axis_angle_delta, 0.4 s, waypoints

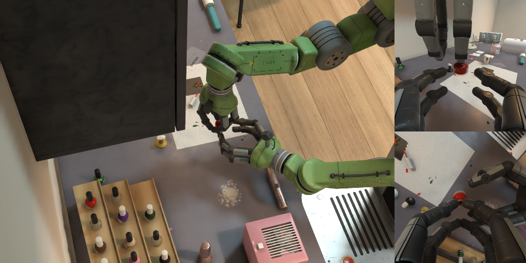R 565 -114 901, 0 0 -100, -59 81 0, 5, tips 18 -10 146, 18 11 147, -18 5 145, -18 -5 145. L 531 -99 859, 59 -79 -17, -80 -60 0, 44, tips 18 30 147, 18 -30 146, -18 -30 147, -18 30 147. Camera 901 776 2319, -17 -52 -84, -96 27 3

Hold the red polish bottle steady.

right position: 0.0 0.0 0.0; gripper: 0.0; thumb: 0.0 1.3 -0.7; index: 0.0 -2.2 -1.1; middle: 0.0 -1.7 -0.9; ring: 0.0 1.7 -0.9
left position: 1.2 -1.7 -0.2; rotation: 0.69 0.57 0.45 0.2; gripper: 4.4; thumb: 0.0 0.0 0.0; index: 0.0 0.0 0.0; middle: 0.0 0.0 0.0; ring: 0.0 0.0 0.0
